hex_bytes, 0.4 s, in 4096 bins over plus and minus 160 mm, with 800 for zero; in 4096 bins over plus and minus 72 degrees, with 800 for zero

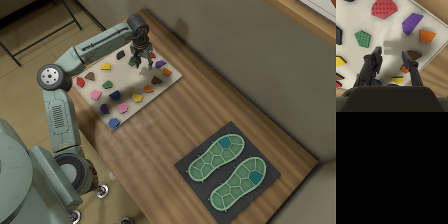R -115 897 643, 0 100 0, 92 0 -38, 52. Base. Camera 962, 0 91 40, 100 0 0

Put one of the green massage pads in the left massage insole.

96B4B58B07FF80274891B800800800
